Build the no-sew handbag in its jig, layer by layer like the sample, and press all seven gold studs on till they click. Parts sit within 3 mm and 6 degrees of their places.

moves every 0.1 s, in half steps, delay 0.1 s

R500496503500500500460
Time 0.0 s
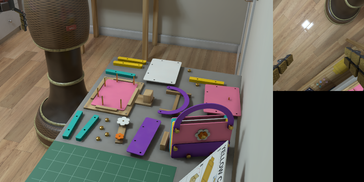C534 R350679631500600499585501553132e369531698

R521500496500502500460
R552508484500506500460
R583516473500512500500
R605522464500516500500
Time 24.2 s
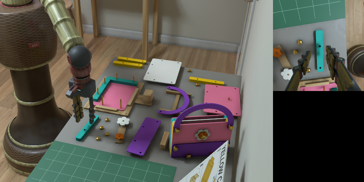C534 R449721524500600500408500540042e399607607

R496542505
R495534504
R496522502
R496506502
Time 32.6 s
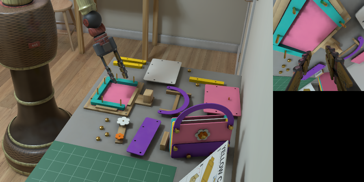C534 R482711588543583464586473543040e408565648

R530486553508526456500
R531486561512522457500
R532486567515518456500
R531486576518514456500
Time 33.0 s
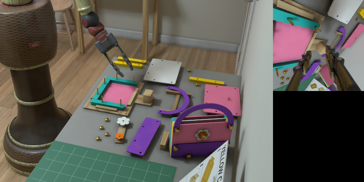C534 R489709600560569459580444523040e410566654

R530484583518510456500
R530486590521506456500
R526490595524502458500
R523494602527498458500
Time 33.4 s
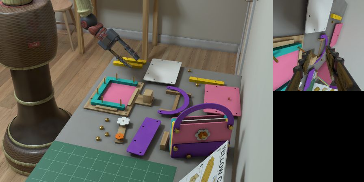C534 R496706617576552462559419507040e414571661

R518500606527496460500
R508520596520494473500
R501536578511492486500
R497536550505492494500
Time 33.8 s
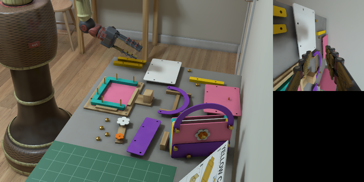C534 R500708639589537471536407491040e419580668

R496526525
R494514508
hold
hold
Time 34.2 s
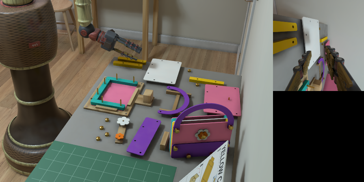C534 R500715646590535475533406490040e422587670

R499496502
hold
hold
R507518498500500497500
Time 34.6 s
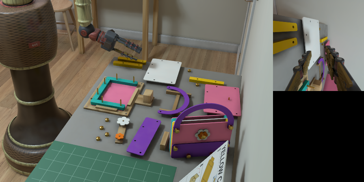C534 R500714646590535475533406490040e422587670

R516538495498500496500
R522550494496500495500
R528546493498498493500
R526540495
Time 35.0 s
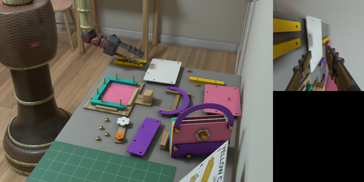C534 R504722645591532475531405492040e425596669

R525530494500500497500
R525516494
R523504492
R523496492
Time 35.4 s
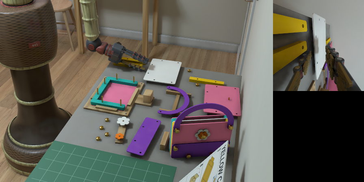C534 R510730644592530475529404492040e428606668

R522498494
R519496494
R514496495
R506496499
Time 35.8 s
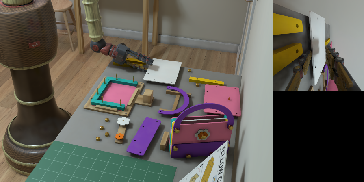C534 R516730642592530475529405492040e429607668

R500496500498500499500
hold
hold
hold
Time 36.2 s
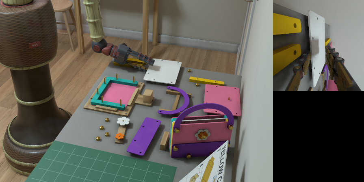C534 R517730642592529475528404493040e429608668

hold
R496494502501500496460
R496492502499500492500
R494490501497500490500
R494490501497500490500
R493492502498500489500
